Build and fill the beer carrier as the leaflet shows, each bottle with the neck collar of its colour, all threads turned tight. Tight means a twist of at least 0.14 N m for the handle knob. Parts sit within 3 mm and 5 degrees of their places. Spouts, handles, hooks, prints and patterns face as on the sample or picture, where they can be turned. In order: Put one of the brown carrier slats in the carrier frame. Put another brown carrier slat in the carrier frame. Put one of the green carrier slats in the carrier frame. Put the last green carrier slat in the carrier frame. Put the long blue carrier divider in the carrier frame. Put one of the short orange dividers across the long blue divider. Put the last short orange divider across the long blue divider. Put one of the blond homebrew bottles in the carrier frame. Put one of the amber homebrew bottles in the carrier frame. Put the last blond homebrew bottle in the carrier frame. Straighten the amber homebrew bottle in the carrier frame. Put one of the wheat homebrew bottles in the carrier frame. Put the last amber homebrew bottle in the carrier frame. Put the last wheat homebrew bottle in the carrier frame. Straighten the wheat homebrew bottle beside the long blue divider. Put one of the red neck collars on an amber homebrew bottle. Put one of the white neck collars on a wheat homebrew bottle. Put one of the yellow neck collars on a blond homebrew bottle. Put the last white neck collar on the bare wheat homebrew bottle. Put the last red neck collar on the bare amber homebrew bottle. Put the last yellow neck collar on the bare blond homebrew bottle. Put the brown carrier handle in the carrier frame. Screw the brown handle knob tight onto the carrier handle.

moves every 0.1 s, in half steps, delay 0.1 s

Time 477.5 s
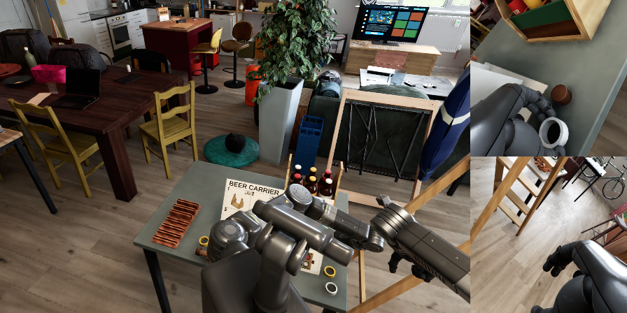C536 R616670356501600501599499489051t515514624i523579625m506580625r490540566l478539559e613613282 L608746425500600500566500424037t515480624i524428625m506428625r490459566l479461559e553673422

Lt501491499i499504500m500503499l501500497
Lt500492499i500505499m500504499r500500497l501500497
Lm500505499
L498490500r500500497l500500498
L498476500t501491498r500500497l500500498
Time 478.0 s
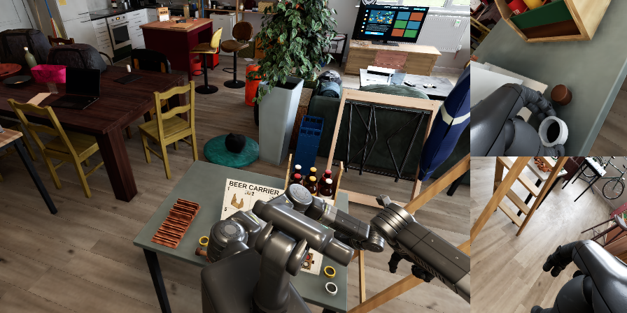C536 R616670356501600501599499489051t515514624i523579625m506580625r490540566l478539559e613613282 L608746425500600500566500424035t515479624i524428625m506428625r490459561l479461555e553673422

L499456506500502498500l500500498
L500436516500506500500t501490498r500499497l500499498e489462519
L499424536500510500500i499505499l500499498e484452524
L500420557500514500500e478450527
L500418571500516500500r499499498l500499499e474450527
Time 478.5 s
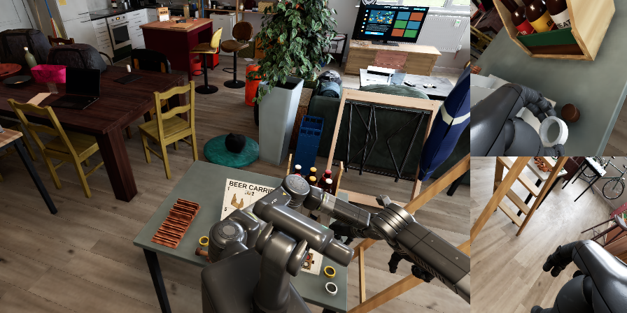C536 R616670356501600501599499489051t515514624i523579625m506580625r490540566l478539559e613613282 L608732430500600500561500421035t515478624i524428625m506428625r491459557l479460552e550666426

L499420575500518500500t501489498i499506499m500505498
L499422575500518500500r499499499l500499499
L497422576500516500500
L497422576502516500500r500499499
L497422578502516500500t501488498
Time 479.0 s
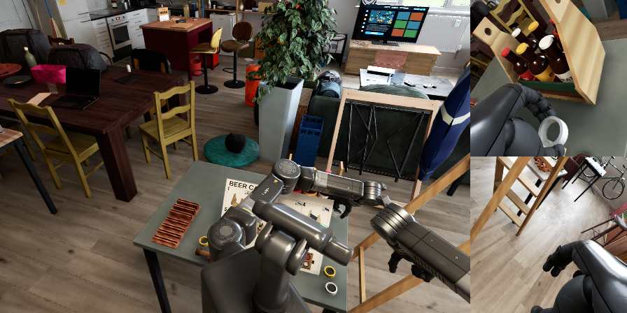C536 R616670356501600501599499489051t515514624i523579625m506580625r490540566l478539559e613613282 L608712451500600499549499413035t515478624i524428625m506428625r490458556l478458551e543654432

L494428580500516500500
Re500500498 L493434586500518500500e481468507
L495446590502518500500
L495464588502518498500
R501498496 L495484576502516498500
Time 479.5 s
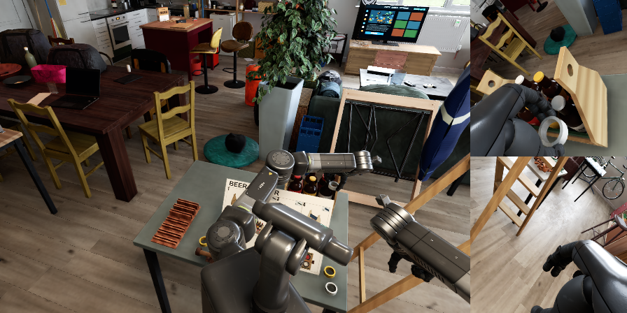C536 R616670356501600501599499489051t515514624i523579625m506580625r490540566l478539559e613612282 L607696474500600500534500406035t515478624i524428625m506428625r490457556l478458551e538646435

L496502556502514500500
L500510530502508500500
hold
hold
hold
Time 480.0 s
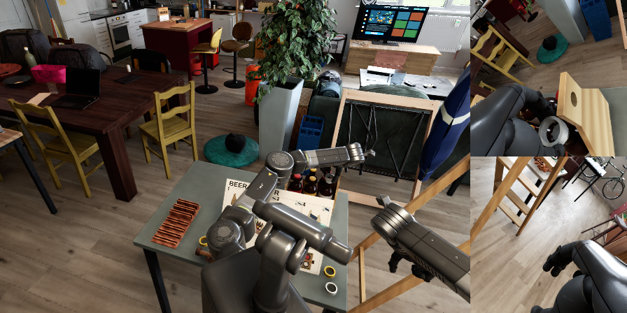C536 R616670356501600501599499489051t515514624i523579625m506580625r490540566l478539559e613613282 L607697484500600500526500404035t515478624i524428625m506428625r490457556l478458551e537647435

hold
hold
L498502500501500496500
L498506500501500492500
L498510500501500492500
L498514498501500494500
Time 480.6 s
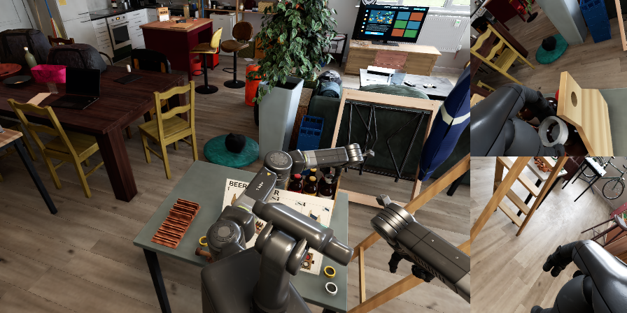C536 R616670356501600501599499489051t515514624i523579625m506580625r490540566l478539559e613612282 L606697485502600501527500404035t515478624i524428625m506428625r490457556l478458551e536648436

L498518498
L501518496
L499522496
L499526496
L498530498e504508499
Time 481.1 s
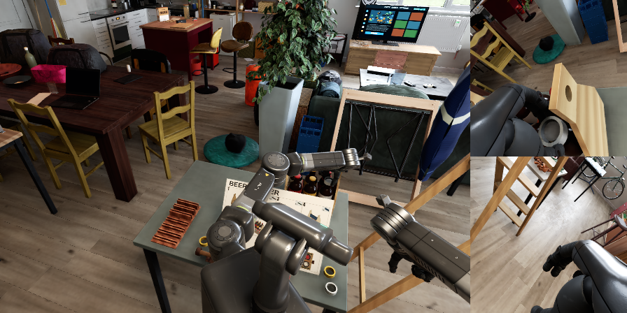C536 R616670356501600501599499489051t515514624i523579625m506580625r490540566l478539559e613612282 L607703485505600501526499404035t515478624i524428625m506428625r490457556l478458551e534650437

L498528498
L498520498
L499514496
hold
hold
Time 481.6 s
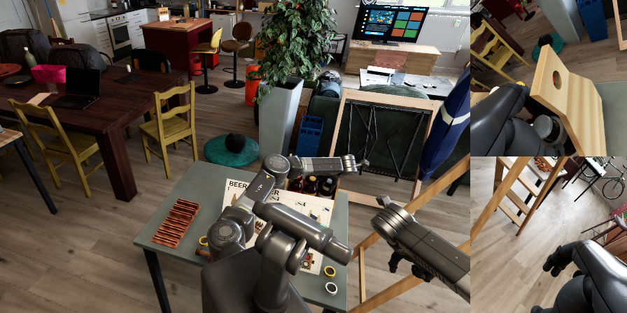C536 R616670356501600501599499489051t515514624i523579625m506580625r490540566l478539559e613613282 L606710485505600501527499404035t515478624i524428625m506428625r490457556l478458551e534652437

L498498498
hold
Lt500491498i499505499m500504499
Lt500497500i500502500m500501500
Lt500501500i500499500m500499500
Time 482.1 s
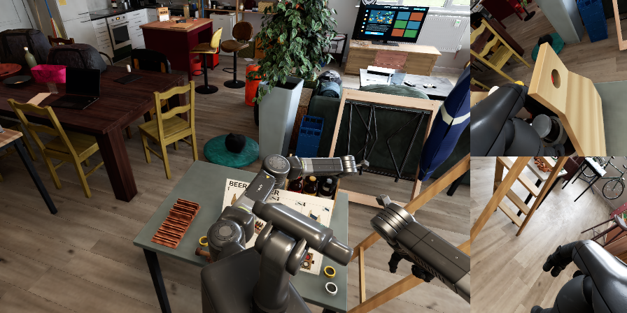C536 R616670356501600501599499489051t515514624i523579625m506580625r490540566l478539559e613613282 L606710485505600501527499404035t515478624i524428625m506428625r490457556l478458551e534653437

Lt500501500i500498500m500499500
Lt500502500i500498500m500498500
Lt500502500i500497500m500497500
Lt500505500i500495500m500494500r500501501l500501501
Lr500501502
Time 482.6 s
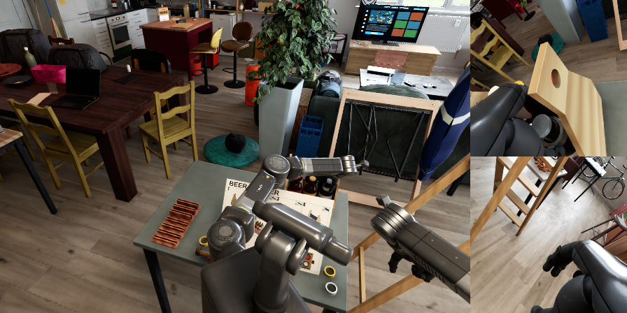C536 R616670356501600501599499489051t515514624i523579625m506580625r490540566l478539559e613613282 L606710485505600501527499404039t515481624i524426625m506426625r490457556l478458551e534653437

Lr500500505l500501504
Lt500502500r500501504l501501504
L498492498r500501507l501501506
L498476498
L501452496r500501505l500501504
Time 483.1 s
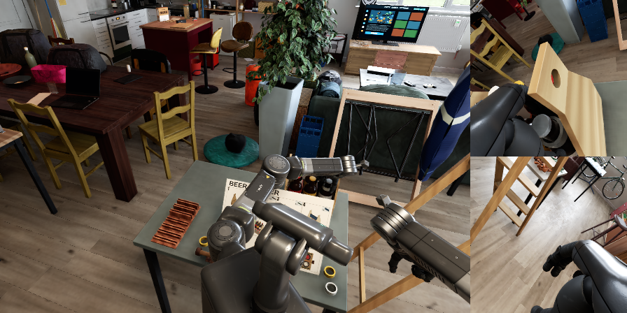C536 R616670356501600501599499489051t515514624i523579625m506580625r490540566l478539559e613613282 L606710485505600501527499404049t515485624i524421625m506421625r490459560l478460555e534653437

L501424496r500500502l500500502
L499402496
L501394496499500504500
L503410496499500506500
L505480497499500508500e523490483
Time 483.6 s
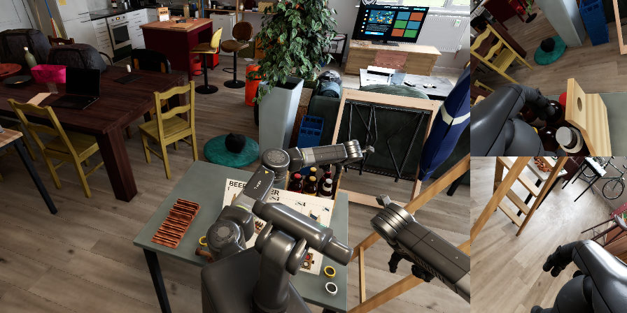C536 R616670356501600501599499489051t515514624i523579625m506580625r490540566l478539559e613613282 L606691485504600501527499404050t515486624i524421625m506421625r490459566l478461559e535645436

L502550498e515520496
L500572500499500504500e506532501
L498554498e502522502
L499524496e502510500
hold
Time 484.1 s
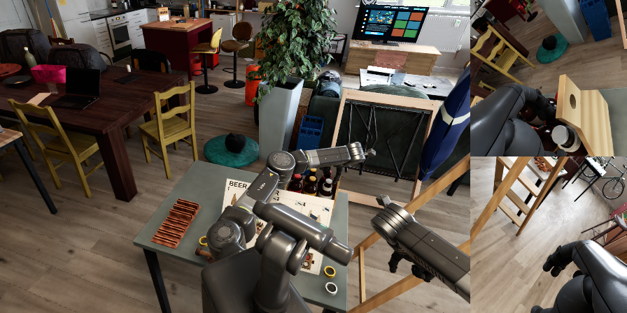C536 R616670356501600501599499489051t515514624i523579625m506580625r490540566l478539559e613613282 L607697485500600500526500404050t515486624i524421625m506421625r490459566l478461559e538647435

hold
L498496498
L498500500
L498514500
L498528500502500500500
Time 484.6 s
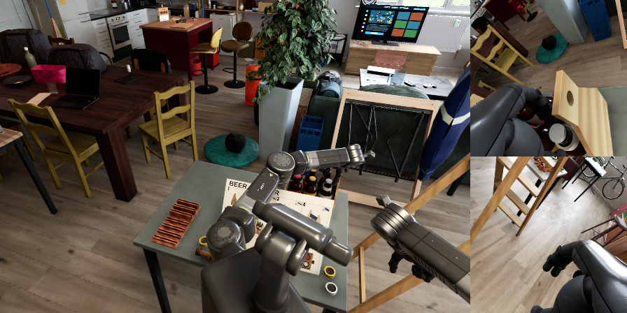C536 R616670356501600501599499489051t515514624i523579625m506580625r490540566l478539559e613613282 L607699485500600500526500404050t515486624i524421625m506421625r490459566l478461559e538648435

L498532498
L498528498
L498514498
hold
hold
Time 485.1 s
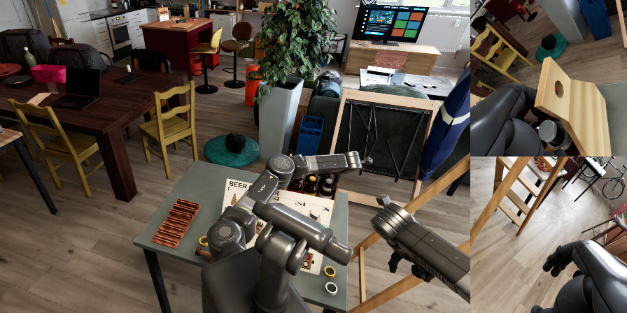C536 R616670356501600501599499489051t515514624i523579625m506580625r490540566l478539559e613613282 L607706485500600500526501404050t515486624i524421625m506421625r490459566l478461559e538651435

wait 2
Lt500495500i500505500m500505500
hold
Lt500495500m500505500
Lt500496500i500504500m500505500
Lt500496500i500504500m500505500
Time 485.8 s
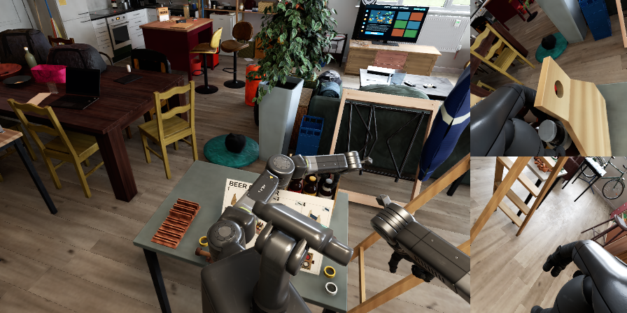C536 R616670356501600501599499489051t515514624i523579625m506580625r490540566l478539559e613613282 L607706485500600500526501404040t515481624i524426625m506426625r490459566l478461559e538651435

Lt500496500i500504500m500505500
Lt500496500i500504500m500505500
Lt500496500i500504500m500505500
Lt500496500i500504500m500505500
Lt500495500i500504500m500505500
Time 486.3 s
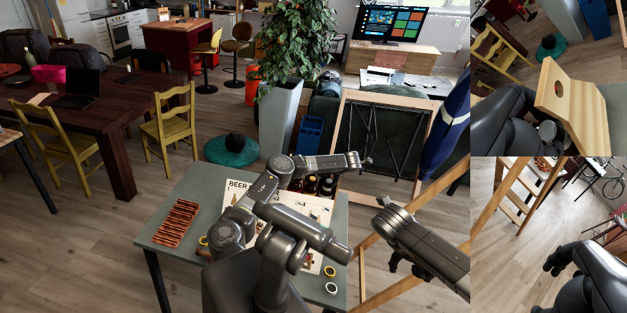C536 R616670356501600501599499489051t515514624i523579625m506580625r490540566l478539559e613613282 L607706485500600500526501404027t515475624i524432625m506434625r490459566l478461559e538651435

Lt500495500i500504500m500505500
Lt500495500i500504500m500500499
Lt500500499i500504500m500500499
Lt500498499i499500500m500502499
Lt500492498i499503499m500506499
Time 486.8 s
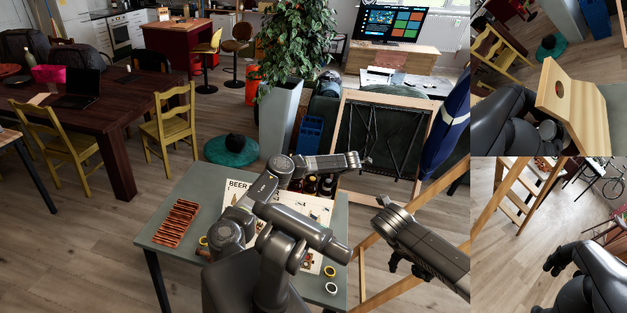C536 R616670356501600501599499489051t515514624i523579625m506580625r490540566l478539559e613613282 L607706485500600500526501404022t515472625i524437626m506435625r490459566l478461559e538651435

Lt501486497i499505499m500508498r500500497l501500497
Lt501485496i499506498
Lm499508497r500500497
L499494496i499506498r500500497l501499498
L499488496l501499498
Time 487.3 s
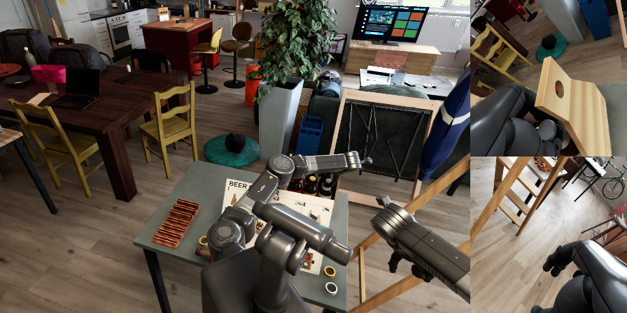C536 R616670356501600501599499489051t515514624i523579625m506580625r490540566l478539559e613613282 L607706485500600501526501404019t515470624i523437625m506436626r490459562l479461556e538651435

L499486496r500500497l500500498
Lt502485496i499507498m500509497r500500497l500500498
Lt502483495i499508498m500510496l500500498
L495492495t502482495r500499497l500499498
Lt501482494i499508497m500510496l500499498
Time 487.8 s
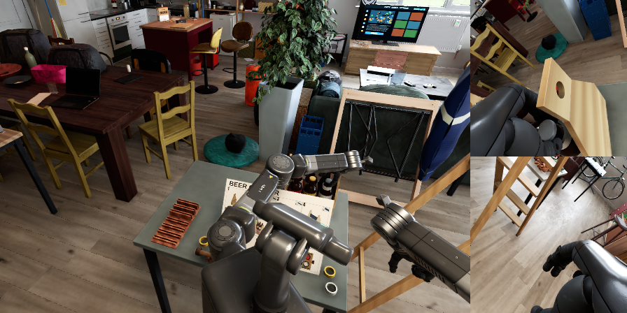C536 R616670356501600501599499489051t515514624i523579625m506580625r490540566l478539559e613613282 L607705485500600500526500404019t515470624i524437625m506436626r490460559l479460553e538651435

hold
Lr499499499l500499499
L499492496
hold
hold
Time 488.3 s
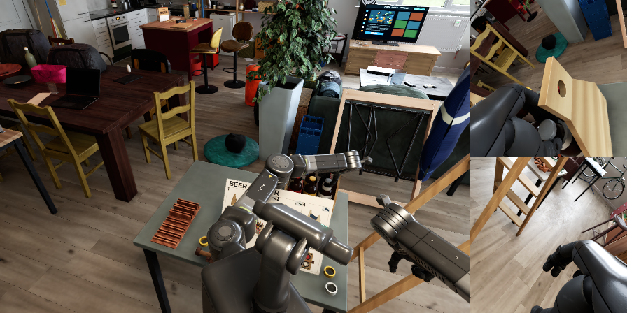C536 R616670356501600501599499489051t515514624i523579625m506580625r490540566l478539559e613613282 L606705485500600500526500404018t515470624i524437625m506436626r490458556l478458551e537651436

hold
L499498496t500491498i499504499m500505498
L497502495t500499500i500501500m500501500
Lt500501500i500499500m500499500
L497498495t500501500i500498500m500498500
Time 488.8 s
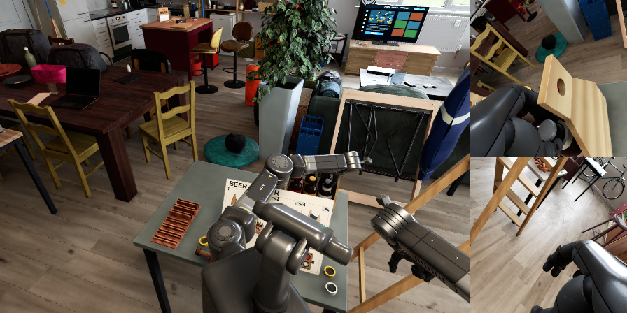C536 R616670356501600501599499489051t515514624i523579625m506580625r490540566l478539559e613613282 L606705485500600501526501404020t515471625i524437625m506436626r490458556l478458551e537651436

Lt500502500i500497500m500498500
Lt500502500i500497500m500497500
Lt500507500i500492500m500493500r500502502l501502502
Lr500502506l501502503
Li500495500l501502506
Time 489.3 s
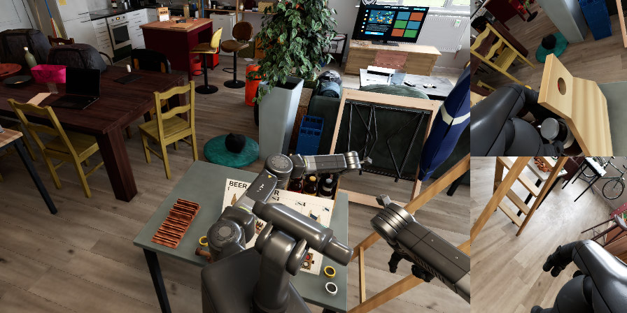C536 R616670356501600501599499489051t515514624i523579625m506580625r490540566l478539559e613613282 L606706485500600500526501404031t515476625i524430625m506430626r490459557l478459552e537651436

L500492498i500499500r500500504l500501505
L500472498m500500499r500500502
L500448498r500500502l500500502
L500422498r500500502l501500502
L499404496r500500502
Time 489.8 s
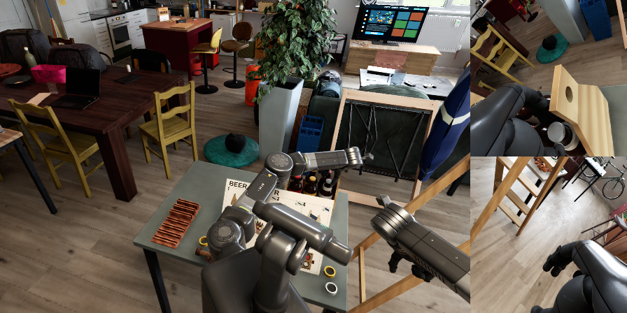C536 R616670356501600501599499489051t515514624i523579625m506580625r490540566l478539559e613613282 L606699485500600500526500404037t515479625i524427625m506428625r490460564l478461558e537649436

L499400496r500500502e506454487
L498404498e509454483
L498422498
L499450496
L500472498
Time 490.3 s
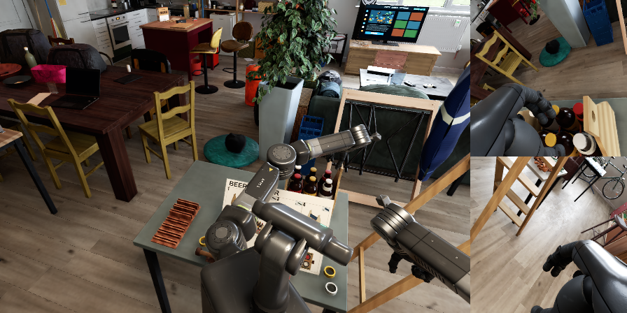C536 R616670356501600501599499489051t515514624i523579625m506580625r490540566l478539559e613612282 L606677485500600500526500404037t515479625i524427625m506428625r490460566l479461559e538638433

L500488498
hold
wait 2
B500500504
L499496496 B501501512
B503501522
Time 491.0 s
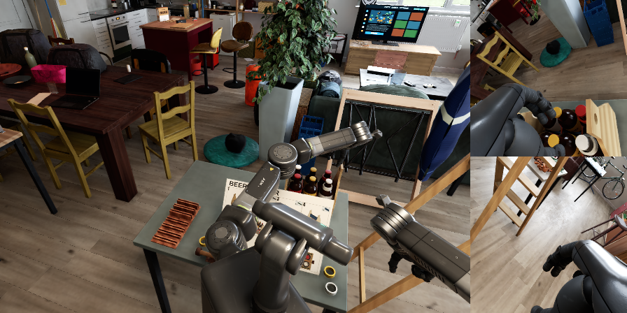C536 R616670356501600501599499489051t515514624i523579625m506580625r490540566l478539559e613612283 L606674485500600500527501404037t515479625i524427625m506428625r490460566l479461559e539637432

B504501530
B504501539
B505502546
B506503553
B507503560
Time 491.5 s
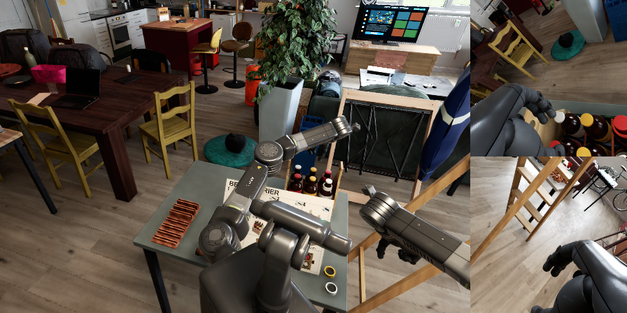C536 R612670369501600501600499501051t515514624i523579625m506580625r490540566l478539559e617612296 L586675496500600500538501408037t515479625i524427625m506428625r490460566l479461559e526637435

B507503565
B508503572
B509504576
B509504579
B509504582
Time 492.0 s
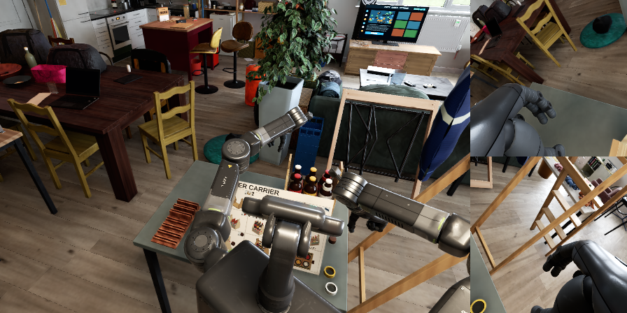C536 R598670395500600501597499526051t515514624i523579625m506580625r490540566l478539559e621612325 L541674511500600500560501420037t515479625i524427625m506428625r490460566l479461559e498637437

B509504582
B509504583
B509504583
B509504583
B509504580
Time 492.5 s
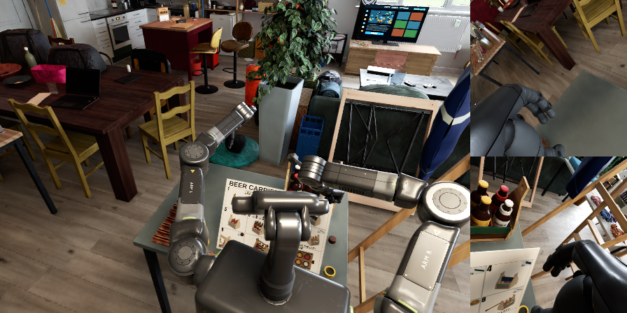C536 R572670420500600501584499554051t515514624i523579625m506580625r490540566l478539559e616612361 L483674514500600500581500442037t515479625i524427625m506428625r490460566l479461559e464637430

B509504577
B508503571
B507503566
B507503562
B506502554
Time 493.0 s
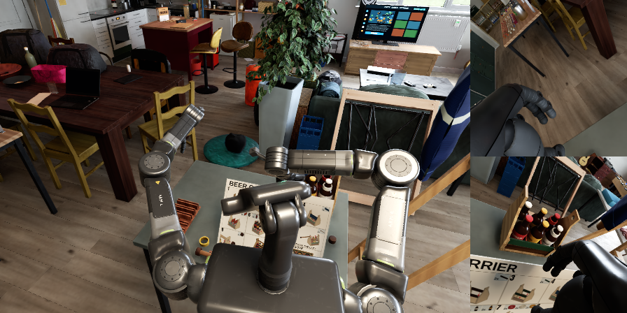C536 R543670435500600501566499575051t515514624i523579625m506580625r490540566l478539559e602612390 L432675501500600500594500467037t515479625i524427625m506428625r490460566l479461559e437637415

B505502547
B505502541
B504502533
B503501524
B502500514
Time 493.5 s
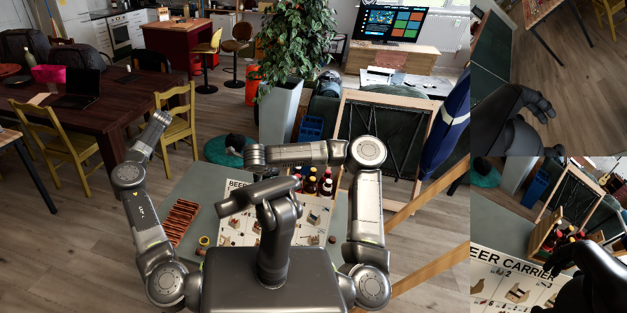C536 R524670440499600501552499585051t515514624i523579625m506580625r490540566l478539559e590612406 L403674486500600500599500483037t515479625i524427625m506428625r490460566l479461559e422637403

B501500506
hold
hold
hold
hold
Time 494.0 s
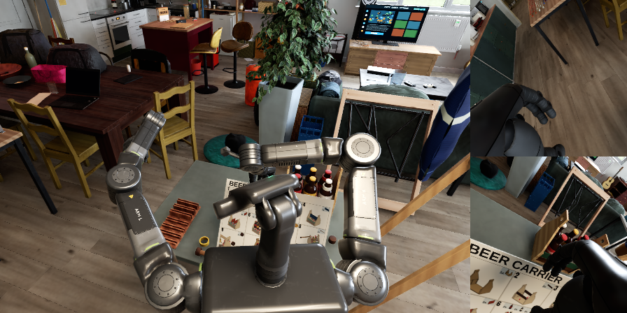C536 R522670441499600501550499587051t515514624i523579625m506580625r490540566l478539559e587612408 L399674483499600500599501486037t515479625i524427625m506428625r490460566l479461559e421637400

hold
hold
hold
R491510495500492500500t500501500i500499500m500499500
R475526492500484500500
